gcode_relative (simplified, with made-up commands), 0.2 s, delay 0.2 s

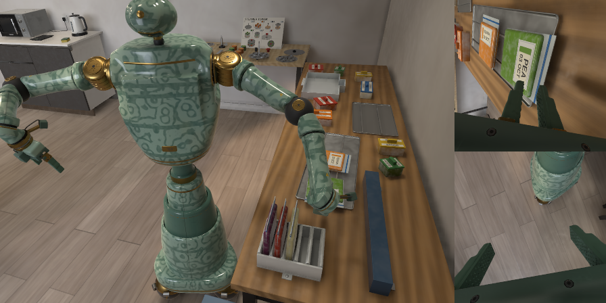R 294 -397 1094, -31 14 -94, 42 91 0, 110. L 313 567 947, -73 22 -64, 61 -19 -77, 20. Base. Camera 1145 309 1702, -83 -7 -55, -5 100 -6

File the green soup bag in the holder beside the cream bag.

T2 G91 G1 X0.0 Y0.5 Z-1.6
